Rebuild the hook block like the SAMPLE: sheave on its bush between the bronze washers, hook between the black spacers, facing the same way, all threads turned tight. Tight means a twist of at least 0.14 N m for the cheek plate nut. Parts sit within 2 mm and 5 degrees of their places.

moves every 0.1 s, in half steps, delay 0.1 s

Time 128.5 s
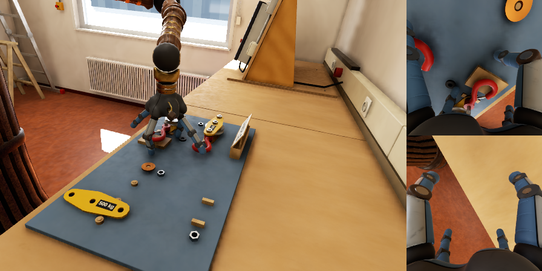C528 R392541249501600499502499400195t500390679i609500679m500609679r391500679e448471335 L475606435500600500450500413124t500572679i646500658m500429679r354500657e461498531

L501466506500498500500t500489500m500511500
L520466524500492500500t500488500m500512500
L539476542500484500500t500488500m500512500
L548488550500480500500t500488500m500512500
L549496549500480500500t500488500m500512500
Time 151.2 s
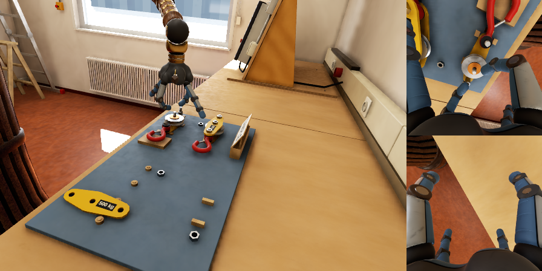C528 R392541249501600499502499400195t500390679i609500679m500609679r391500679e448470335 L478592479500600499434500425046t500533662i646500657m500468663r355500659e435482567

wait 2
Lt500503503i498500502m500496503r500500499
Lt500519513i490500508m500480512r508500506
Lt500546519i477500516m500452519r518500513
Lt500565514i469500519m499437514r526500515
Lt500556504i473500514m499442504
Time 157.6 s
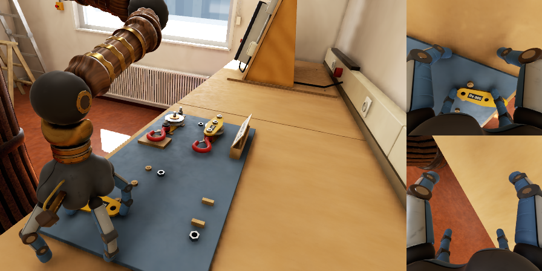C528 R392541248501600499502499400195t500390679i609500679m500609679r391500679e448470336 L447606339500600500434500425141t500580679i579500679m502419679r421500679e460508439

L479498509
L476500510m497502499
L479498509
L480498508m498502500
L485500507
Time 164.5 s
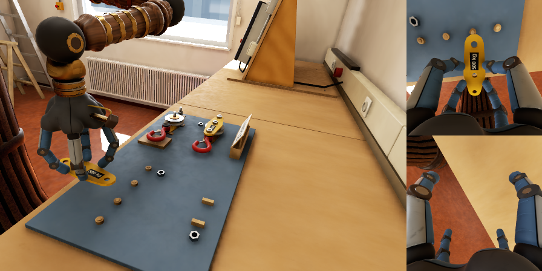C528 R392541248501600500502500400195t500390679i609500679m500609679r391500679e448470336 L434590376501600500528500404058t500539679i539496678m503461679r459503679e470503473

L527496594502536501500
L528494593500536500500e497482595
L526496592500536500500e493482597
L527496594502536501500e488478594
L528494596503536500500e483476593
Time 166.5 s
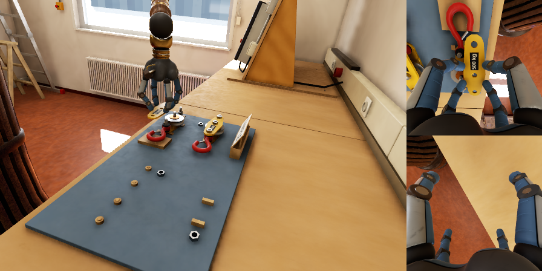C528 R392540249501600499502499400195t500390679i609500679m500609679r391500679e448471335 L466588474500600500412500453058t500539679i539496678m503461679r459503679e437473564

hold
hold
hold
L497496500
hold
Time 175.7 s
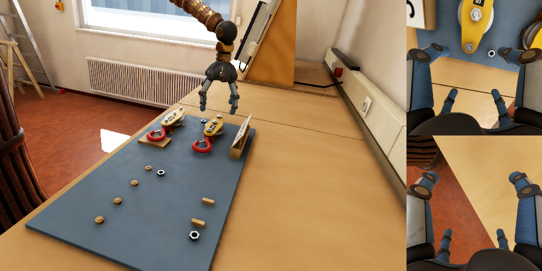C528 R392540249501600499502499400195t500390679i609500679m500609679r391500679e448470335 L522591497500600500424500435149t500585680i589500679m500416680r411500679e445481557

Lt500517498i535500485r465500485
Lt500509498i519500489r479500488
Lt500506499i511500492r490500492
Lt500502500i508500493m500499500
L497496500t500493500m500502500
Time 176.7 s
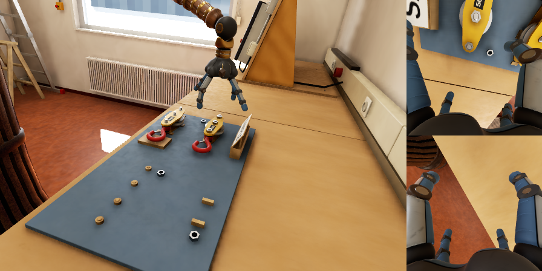C528 R392540249501600499502499400195t500390679i609500679m500609679r391500679e448470335 L520588496500600500427500432175t500597679i646500657m500402679r358500661e444479557

L455542473500470500500t500495500m500511500
L458544476500474500500t500494500m500511500
L465538480500478500500t500493500m500511500
L474526484500484500500t500493500m500511500
L480516491500490500500t500493500m500511500
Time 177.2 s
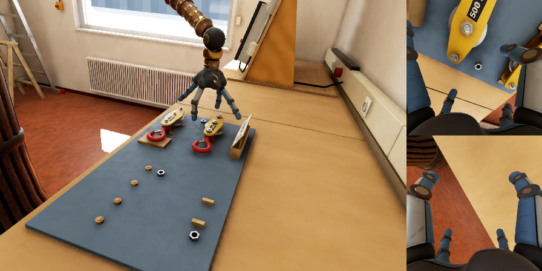C528 R392540249501600499502499400195t500390679i609500679m500609679r391500679e448470335 L510598490500600500446500416150t500587679i646500657m500418679r358500661e444482558

L489506495t500493500m500511500
L494500498500498500500t500492500m500511500
Lt500492500m500512500
Lt500492500m500512500
Lt500492500m500512500
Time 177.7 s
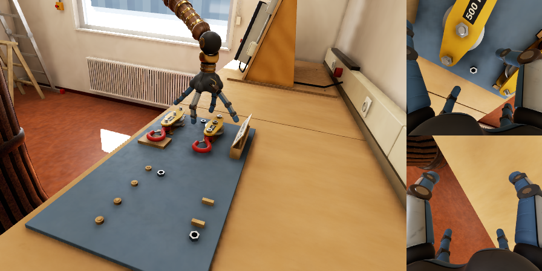C528 R392540249501600499502499400195t500390679i609500679m500609679r391500679e448470335 L507600488500600500450500413122t500576679i646500657m500434679r358500661e444483558

Lt500490500m500513500
Lt500488500m500513500
Lt500488500m500513495
Lt500487499m500513489
Lt500487499m500511487
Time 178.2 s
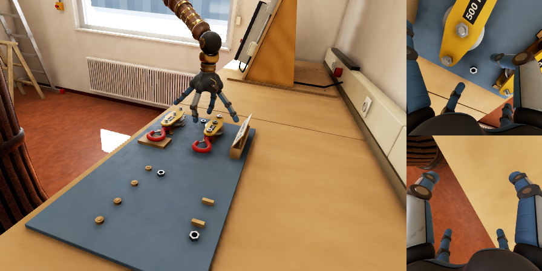C528 R392540249501600499502499400195t500390679i609500679m500609679r391500679e448470335 L508600488500600500450500413088t500560679i646500657m500453679r358500661e444483558

Lt500487497m500512488
Lt500488493m500512493
Lt500490490m500510496
Lt500490488m500503499
Lt500488491m500503500
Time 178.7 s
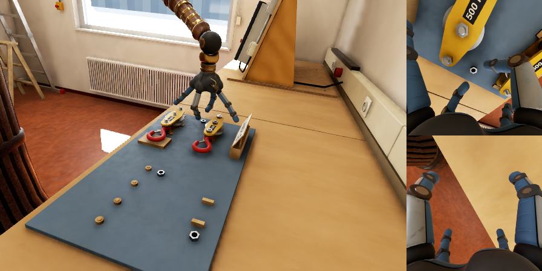C528 R392540249501600499502499400195t500390679i609500679m500609679r391500679e448470335 L508600488500600500450500413050t500541672i646500657m500471663r358500661e444483558

Lt500489494
Lt500492498m500502500
Lt500501502m500502499
Lt500505501i498500502m500505497r497500498
Lt500502499i501500500m500501500r496500496
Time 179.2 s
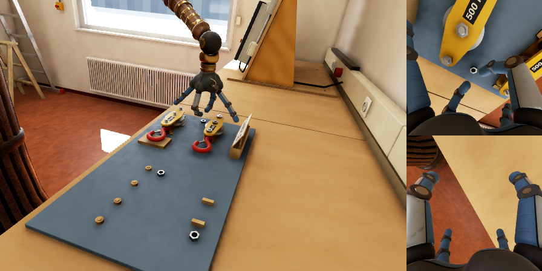C528 R392540249501600499502499400195t500390679i609500679m500609679r391500679e448470335 L508600488500600500450500413034t500528664i646500657m500474663r358500661e444483558

Lt500496498r496500496
hold
L500510500m500498501
L500526500m500499500
L500536500t500499500
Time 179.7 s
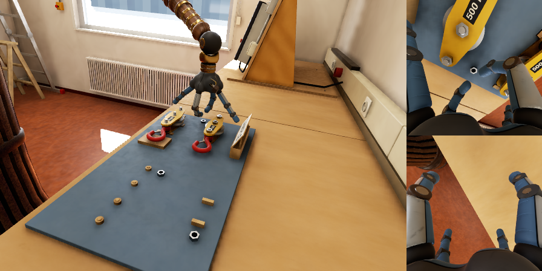C528 R392540249501600499502499400195t500390679i609500679m500609679r391500679e448470335 L508601488500600500450500413032t500527663i647500657m500475663r354500658e444484557

L500538500500500497500
L499532502
L496522502
L497510500
hold
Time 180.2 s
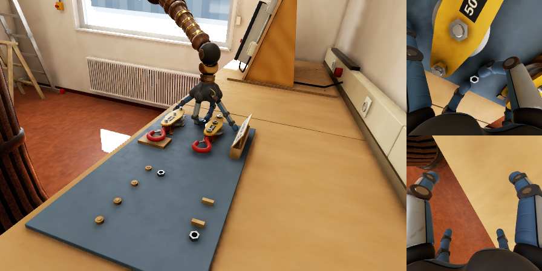C528 R392540249501600499502499400195t500390679i609500679m500609679r391500679e448470335 L508610488500600500450500413031t500526663i647500657m500475663r354500657e445490556

hold
hold
Lt500498501m500503501
Lt500496501m500504501
Lm500505500
Lt500495500m500505500
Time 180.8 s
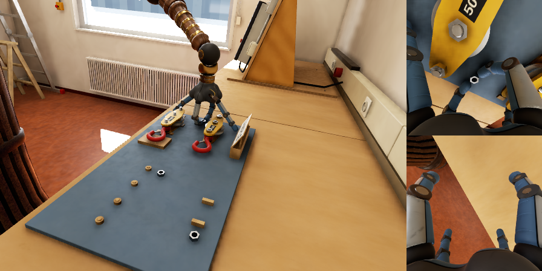C528 R392541249501600499502499400195t500390679i609500679m500609679r391500679e448470335 L508610488501600500450500413027t500523663i647500657m500476663r354500657e445490556

Lt500495500m500505500
Lt500495500m500505500
Lt500495500m500505500
Lt500500501m500502500
Lt500499499i499500501m500503498r501500501
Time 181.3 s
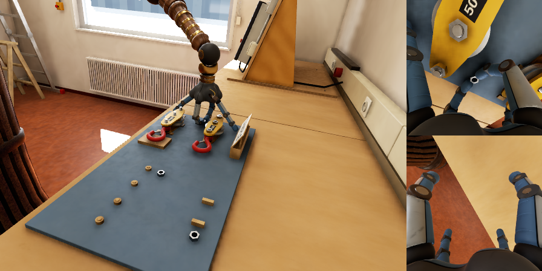C528 R392541249501600499502499400195t500390679i609500679m500609679r391500679e448470335 L508610488501600500450500413016t500517663i647500657m500481663r354500657e445490556

Lt500497497i495500504m500506496r506500505
Li491500508m500506496r508500506
Lr508500506
Li492500506r508500506
Li491500507r508500506
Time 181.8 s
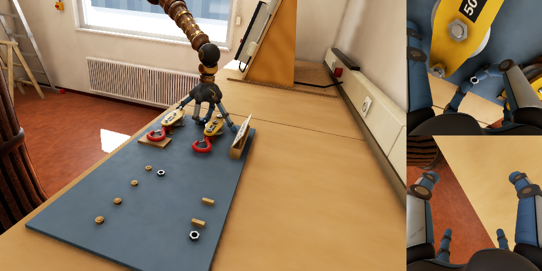C528 R392541249501600499502499400195t500390679i609500679m500609679r391500679e448470335 L508610488501600500450500413015t500517662i640500663m500482662r361500663e445490556

Li491500507
L496500502
L496492502r508500505
L497478500
L499456502i495500503r508500505
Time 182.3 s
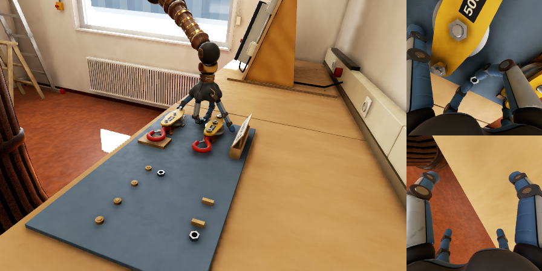C528 R392541249501600499502499400195t500390679i609500679m500609679r391500679e448470335 L508609488501600500450500413015t500517662i632500669m500482662r367500667e445489557

L497436498500498500500r508500505
L484418491500492500500i498500501r508500504
L473418483502484501500i496500502r508500504
L455448471500474503500i495500503r507500504
L441484459499468502500
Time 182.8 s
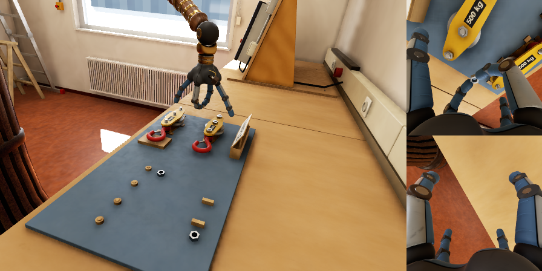C528 R392540249501600499502499400195t500390679i609500679m500609679r391500679e448470335 L504591486501600500459501409015t500517662i627500672m500482662r379500673e443477559

L436504455499464502500i495500503r504500503
L437508458500464500500e507510493
L435506457500464500500
L435506457499464502500
L435506457499464502500
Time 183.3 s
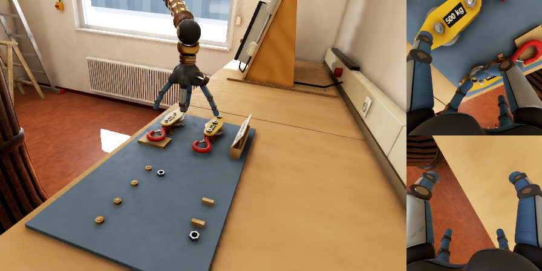C528 R392540249501600499502499400195t500390679i609500679m500609679r391500679e448470335 L487592474501600500492500400015t500517662i621500675m500482662r383500677e443476558

L435506457499464502500
L442506461500468503500
L450506467502472501500
L463504476500478500500
L474502484499486502500
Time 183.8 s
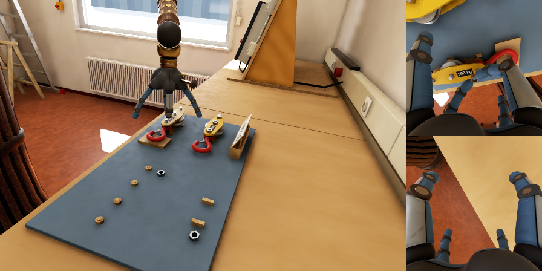C528 R392541249501600499502499400195t500390679i609500679m500609679r391500679e448470335 L472594463500600500523500403015t500517662i621500675m500482662r383500677e446479555

hold
hold
hold
L497498500
L498500499
L507502497500500497500
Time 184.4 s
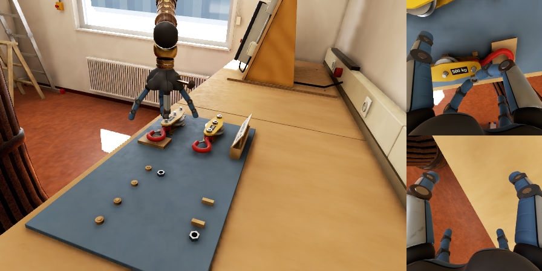C528 R392541249501600499502499400195t500390679i609500679m500609679r391500679e448470335 L470594462499600500527500404015t500517662i621500675m500482662r383500677e447480554

L512504496
L508506496
L504510498501500498500
L502510501
L499508502
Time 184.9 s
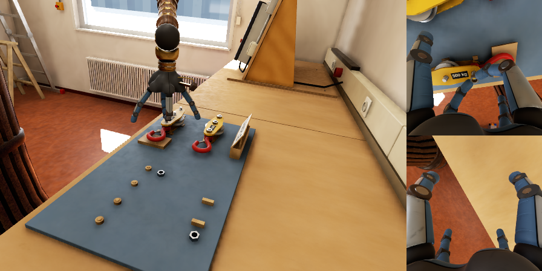C528 R392541249501600499502499400195t500390679i609500679m500609679r391500679e448470335 L472596461500600500527500404015t500517662i621500675m500482662r383500677e448481553

L497508500
L498508499
hold
hold
hold
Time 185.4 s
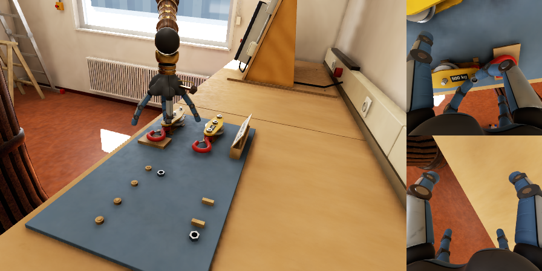C528 R392541249501600499502499400195t500390679i609500679m500609679r391500679e448470335 L472598461501600500527500404015t500517662i621500675m500482662r383500677e449483552

L497500500
L497502500
L497504500
L497504500500506500500
L497502500500538500500
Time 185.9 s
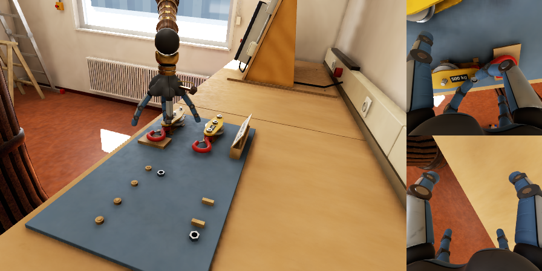C528 R392541249501600499502499400195t500390679i609500679m500609679r391500679e448470335 L472599461501600500527500404015t500517662i621500675m500482662r383500677e449483552

L497500498500572500500
L497500498500586500500
L496500499500588500500
L496500499499588502500
L496500499499588502500
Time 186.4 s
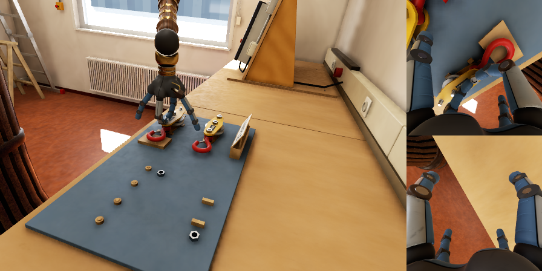C528 R392541249501600499502499400195t500390679i609500679m500609679r391500679e448470335 L472599461501600500465500406015t500516662i621500675m500482662r383500677e450478550

L496500499500588500500
L496500499500588500500
L497500500500588500500
L497500500500580500500e505494489
L497500500500550500500
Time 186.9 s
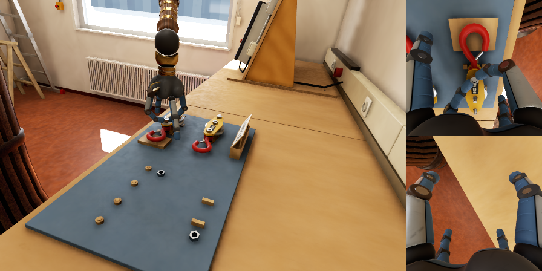C528 R392541249501600499502499400195t500390679i609500679m500609679r391500679e448470335 L472599460500600499406500465015t500516662i621500675m500482662r383500677e452472546

hold
hold
L497500500
Lt500498499m500504498r501500500
Lt500499500m500501500
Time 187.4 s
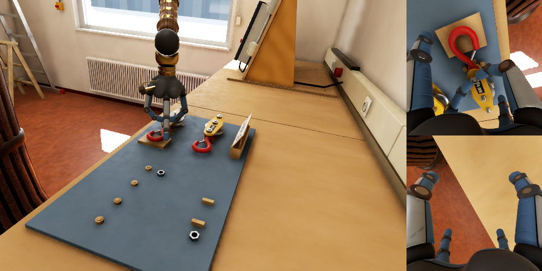C528 R392541249501600499502499400195t500390679i609500679m500609679r391500679e448471335 L472599460500600499401500486015t500517662i621500675m499482662r384500677e452472546

Lt500501500m500499500r499500500
Lt500502500m500499500r499500500
Lt500502500m500498500
Lt500503500m500498500
Lt500506500i504500497m500494500r495500497
Lt500506500i513500491r484500491
Lt500505501i515500490m501496500r483500490
Li516500489r482500489
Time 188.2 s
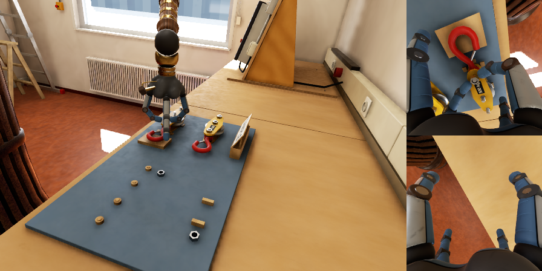C528 R392541249501600499502499400195t500390679i609500679m500609679r391500679e448471335 L472599460500600499401500486029t500524662i628500671m499475662r374500672e452472546

Li512500491r486500490
Li510500492r489500491
L497496500r493500494
L497484500i504500497r496500496
L497472498i502500498
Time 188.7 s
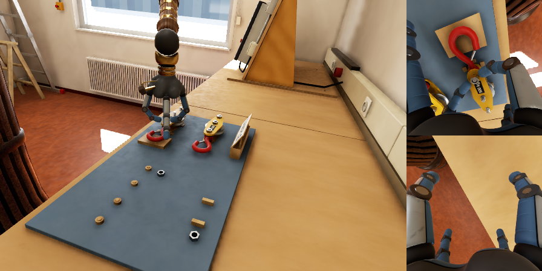C528 R392541249501600499502499400195t500390679i609500679m500609679r391500679e448471335 L472599460500600499401500486031t500525663i644500659m500475662r356500659e452472546

L500470476500494500500
L504478449500488500500r499500499
L505492420500482500500
L506506401500476500500
L506512394500474500500
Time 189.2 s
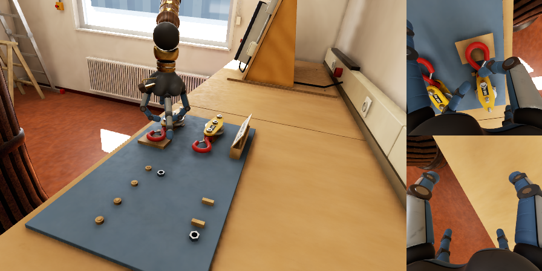C528 R392540249501600499502499400195t500390679i609500679m500609679r391500679e448471335 L473594447500600499403500475031t500525663i646500657m500475662r354500658e456470539

L506512394500474500500
L505510396501476498500
L503510397500476497500
L503512397498476499500
L505512399498476499500
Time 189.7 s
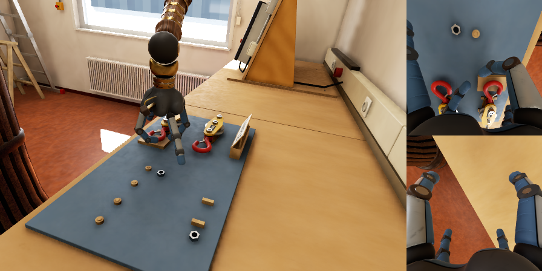C528 R392541248501600499502499400195t500390679i609500679m500609679r391500679e448471335 L475598417500600500412500452031t500525663i646500657m500475662r354500658e468479513

L505510406498478499500
L503508419498480499500
L502506441498484499500
L502502462500490497500
L500500486
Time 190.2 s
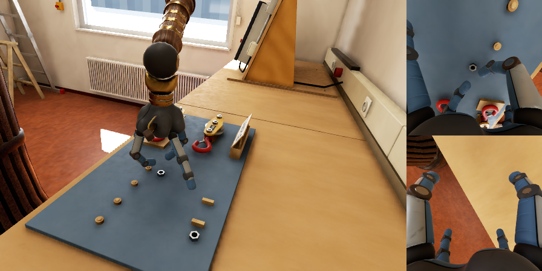C528 R392541248501600499502499400195t500390679i609500679m500609679r391500679e448471335 L476600395499600501423500436031t500525663i646500657m500475662r354500658e472486490

L498498499498500499500
L498498503
hold
L499502502
L499516502
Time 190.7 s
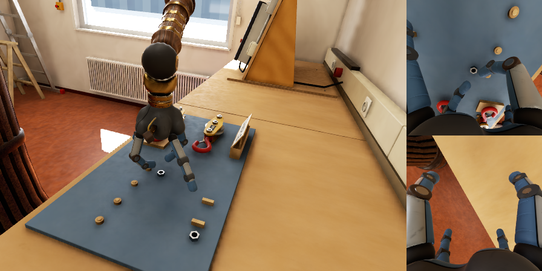C528 R392541249501600499502499400195t500390679i609500679m500609679r391500679e448471335 L476600393500600500423500436031t500525663i646500657m500475662r354500658e472486488

L499530502498500499500
L499536502
L498536503
L498526503
L498516503
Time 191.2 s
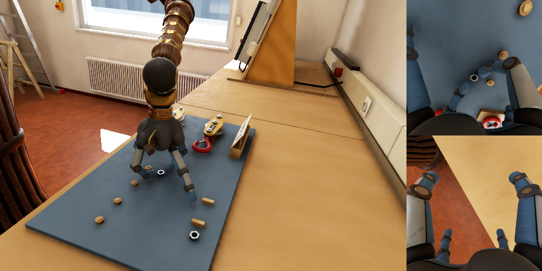C528 R392541248501600499502499400195t500390679i609500679m500609679r391500679e448471335 L477609393500600500424500436031t500525663i646500657m500475662r354500658e472491487

L499508502
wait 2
Lt500501501m500500501
Lt500498501m500502501
Lt500496501m500504501
Lm500505500
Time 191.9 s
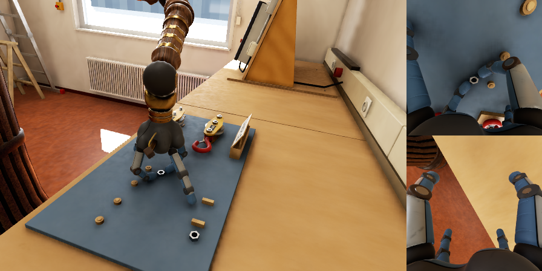C528 R392541248501600499502499400195t500390679i609500679m500609679r391500679e448471335 L477610393500600500423500436031t500525662i646500657m500475663r354500658e472493487

L498502503t500495500m500505500
Lt500495500m500505500
Lt500495500m500505500
Lt500495500m500505500
Lt500498500m500505500
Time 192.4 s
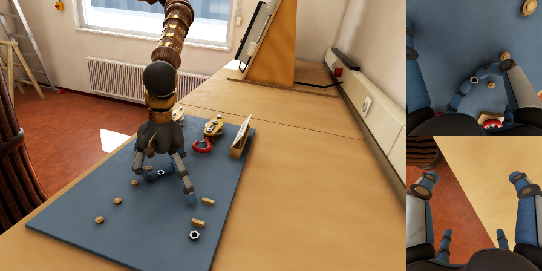C528 R392541248501600499502499400195t500390679i609500679m500609679r391500679e448471335 L477610393500600500423500436018t500518663i646500657m500480663r354500658e472492487

Lt500499499i499500501m500502498r501500501
Lt500497497i496500504m500505496r506500505
Li493500506r508500506
Li492500506m500506497r508500506
Li492500506r508500506
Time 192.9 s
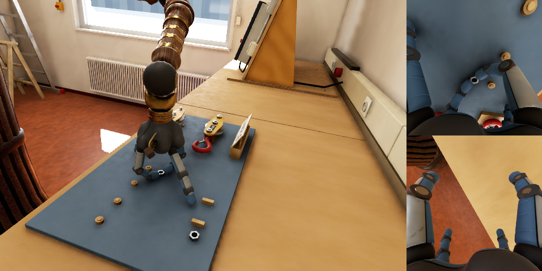C528 R392541248501600499502499400195t500390679i609500679m500609679r391500679e448471335 L477610393500600500423500436015t500517662i643500660m500482662r359500661e472493487

Li492500506r508500506
Li492500506
L498500503t500497498r508500505
L498492503i492500505r508500505
L498478503i492500505r508500505
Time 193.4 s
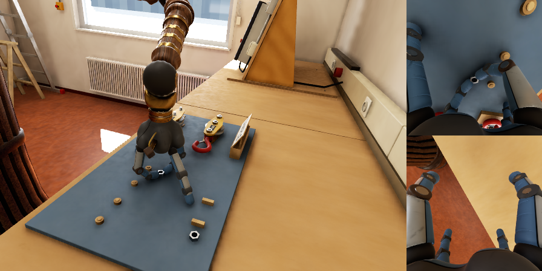C528 R392541248501600499502499400195t500390679i609500679m500609679r391500679e448471335 L477610393500600500423500436015t500517662i637500665m500482663r363500665e472492487

L498456503i492500505r508500505
L497440508499498502500i492500505r508500505
L498440538500490500500i492500505r508500504
L497450574500480500500i491500505r507500504
L497468595500474500500i492500504m500505496r507500504
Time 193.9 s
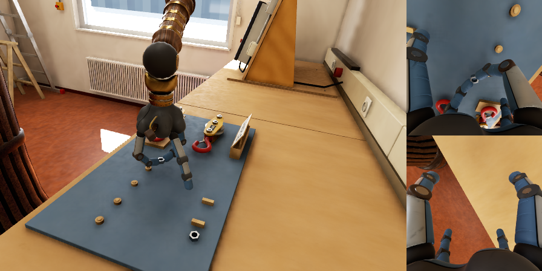C528 R392541248501600500502500400195t500390679i609500679m500609679r391500679e448471335 L477599397500600500426500433015t500517662i624500673m500482663r376500672e471484492

L495486609499472502500
L495494611499470502500i496500502r505500503
L496494610502470501500
L497494608502470501500
L496494607502470501500
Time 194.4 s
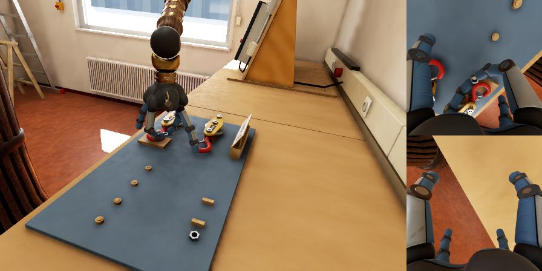C528 R392541249501600499502499400195t500390679i609500679m500609679r391500679e448471335 L476594425501600499446499416015t500517662i616500677m500482662r383500677e466477519

L495494609502470501500
L496494610502472501500
L496494610500472500500
L495494609500470500500
L496494600502472501500
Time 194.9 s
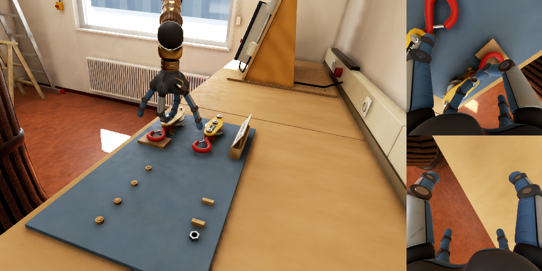C528 R392541249501600500502500400195t500390679i609500679m500609679r391500679e448471335 L476592455501600499472499404015t500517662i616500677m500482662r384500677e453472544

L496496585502476501500
L497504557500484500500
L498512530500492500500
L498510513
hold
